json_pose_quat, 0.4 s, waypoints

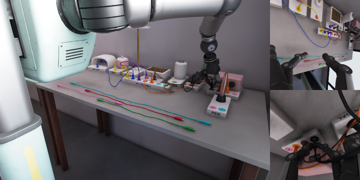R 715 -403 839, 34 -15 -93, 46 89 2, 5, tips 0 -13 145, 23 97 134, 0 10 146, -23 99 132. L 483 276 1024, 31 -46 -83, 0 -88 48, 40, tips 0 30 145, 23 -103 129, 0 -28 146, -23 -103 129. Base. Camera -255 -529 1180, 77 50 -39, 54 -84 -1
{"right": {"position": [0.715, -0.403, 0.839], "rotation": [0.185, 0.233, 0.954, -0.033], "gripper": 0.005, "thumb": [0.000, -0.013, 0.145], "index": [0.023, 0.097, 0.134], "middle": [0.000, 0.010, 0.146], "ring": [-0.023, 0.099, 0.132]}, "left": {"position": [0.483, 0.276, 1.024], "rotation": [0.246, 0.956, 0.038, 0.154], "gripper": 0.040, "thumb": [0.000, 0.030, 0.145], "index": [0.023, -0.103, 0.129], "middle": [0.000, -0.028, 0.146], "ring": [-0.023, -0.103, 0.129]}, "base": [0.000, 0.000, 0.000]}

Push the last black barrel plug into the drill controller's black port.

{"right": {"position": [0.715, -0.403, 0.840], "gripper": 0.000, "thumb": [0.000, 0.021, 0.123], "index": [0.023, 0.088, 0.141], "middle": [0.000, -0.038, 0.107], "ring": [-0.023, 0.088, 0.141]}, "left": {"index": [0.023, -0.102, 0.129], "ring": [-0.023, -0.102, 0.129]}}
